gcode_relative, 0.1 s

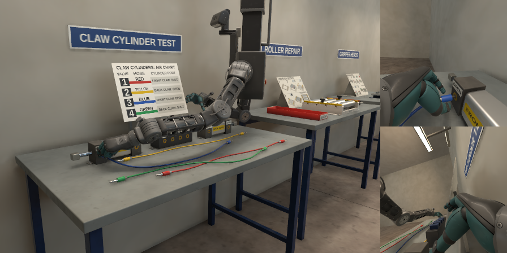R 300 118 170, -34 85 -41, 60 53 60, 96, tips 15 -12 123, 21 106 124, 4 106 125, -13 107 122. L 512 821 46, 64 -25 -73, -54 -82 -20, 15, tips 14 -26 124, 16 -67 125, 7 -44 66, -10 -42 59. Base. Camera -113 1824 413, 25 -94 -21, -97 -26 1

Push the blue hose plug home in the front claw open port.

T2 G91 G1 X-1.2 Y0.6 Z-0.2 A0.0 B0.0 C0.0 S16.5
T2 M100 (ring) 0.0 1.5 3.2
